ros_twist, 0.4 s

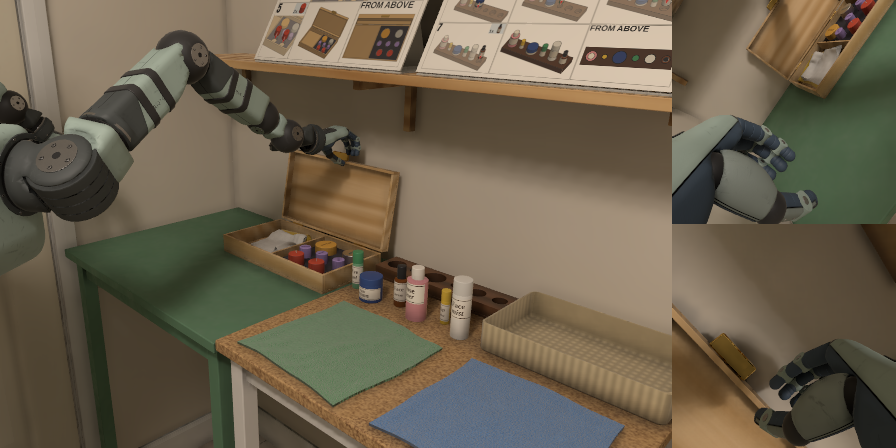R 692 -491 1037, 54 -35 -77, 64 -42 64, 20, tips 13 23 104, 18 56 106, 3 56 105, -11 56 102. L 472 60 1000, 9 -7 -99, -75 66 -11, 31, tips 13 -17 104, 17 -61 105, 3 -61 105, -11 -61 102. Base. Camera -688 -769 1339, 93 20 -32, 21 -98 1

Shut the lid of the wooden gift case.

right_twist: {linear: {x: 0.010, y: -0.007, z: 0.006}, angular: {x: 0.00, y: 0.00, z: 0.00}}
right_gripper: {position: 0.020}
right_thumb: {thumb_x: 0.000, thumb_y: 0.000, thumb_z: 0.000}
right_index: {index_x: 0.000, index_y: 0.000, index_z: 0.000}
right_middle: {middle_x: 0.000, middle_y: 0.000, middle_z: 0.000}
right_ring: {ring_x: 0.000, ring_y: 0.000, ring_z: 0.000}
left_twist: {linear: {x: -0.001, y: 0.000, z: 0.000}, angular: {x: 0.00, y: 0.00, z: 0.00}}
left_gripper: {position: 0.031}
left_thumb: {thumb_x: 0.000, thumb_y: 0.000, thumb_z: 0.000}
left_index: {index_x: 0.000, index_y: 0.000, index_z: 0.000}
left_middle: {middle_x: 0.000, middle_y: 0.000, middle_z: 0.000}
left_ring: {ring_x: 0.000, ring_y: 0.000, ring_z: 0.000}
cmd_vel: {linear: {x: 0.000, y: 0.000}, angular: {z: 0.000}}
